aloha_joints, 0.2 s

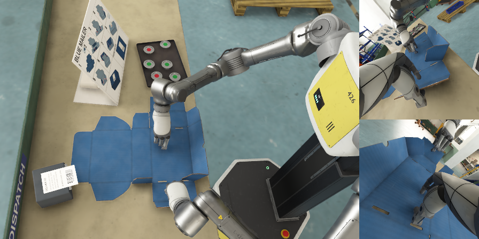R joints 31 26 -32 89 67 -75 -50, 604 -116 6, 1 1 -100, 7 100 1, 27, tips 15 21 121, 17 80 123, 7 47 80, -11 44 71. L joints 32 44 -41 104 77 -62 -36, 578 155 68, 2 -7 -100, -17 98 -7, 21, tips 14 -17 122, 19 -61 124, 7 -47 81, -11 -43 72. Torso joints 801. Base. Camera 725 492 1141, -15 -52 -84, -99 10 11
[0.562, 0.770, -0.710, 1.819, 1.352, -1.088, -0.632, 0.20, 0.014, -0.017, 0.122, 0.019, -0.061, 0.124, 0.007, -0.047, 0.081, -0.011, -0.043, 0.072, 0.537, 0.452, -0.559, 1.547, 1.163, -1.303, -0.872, 0.26, 0.015, 0.021, 0.121, 0.017, 0.080, 0.123, 0.007, 0.047, 0.080, -0.011, 0.044, 0.071, 0.801, 0.000, 0.000, 0.000]

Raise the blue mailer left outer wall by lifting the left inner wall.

[0.598, 0.764, -0.735, 1.797, 1.362, -1.131, -0.652, 0.17, 0.015, -0.018, 0.122, 0.020, -0.056, 0.124, 0.006, -0.047, 0.081, -0.011, -0.043, 0.072, 0.532, 0.439, -0.573, 1.509, 1.147, -1.284, -0.886, 0.32, 0.015, 0.021, 0.123, 0.013, 0.094, 0.127, 0.007, 0.047, 0.081, -0.011, 0.044, 0.071, 0.800, 0.000, 0.000, 0.000]
